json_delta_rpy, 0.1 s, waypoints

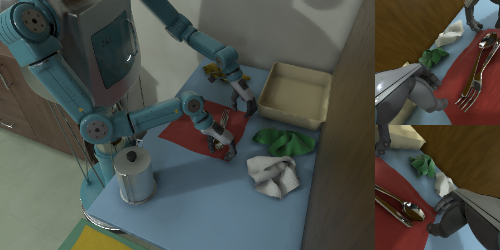R 529 -71 823, 0 0 -100, 100 -4 0, 35, tips 15 22 124, 21 72 125, 4 72 125. L 545 163 823, 0 0 -100, -95 33 0, 35, tips 15 -22 124, 22 -72 125, 4 -72 125. Base. Camera 661 -713 1582, -26 67 -70, 93 37 0

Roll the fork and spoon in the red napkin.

{"right": {"position": {"x": 0.7, "y": -1.9, "z": -8.0}, "rotation": {"roll": 0.0, "pitch": 0.0, "yaw": -0.5}, "thumb": {"thumb_x": 0.1, "thumb_y": -0.3, "thumb_z": 0.0}, "index": {"index_x": 0.0, "index_y": 0.1, "index_z": 0.0}, "middle": {"middle_x": 0.0, "middle_y": 0.1, "middle_z": 0.0}}, "left": {"position": {"x": 1.9, "y": 0.7, "z": -8.0}, "rotation": {"roll": -0.1, "pitch": -0.1, "yaw": -0.5}, "grip": 0.37, "thumb": {"thumb_x": 0.1, "thumb_y": 0.3, "thumb_z": 0.0}, "index": {"index_x": 0.0, "index_y": -0.1, "index_z": 0.0}, "middle": {"middle_x": 0.0, "middle_y": -0.1, "middle_z": 0.0}}}
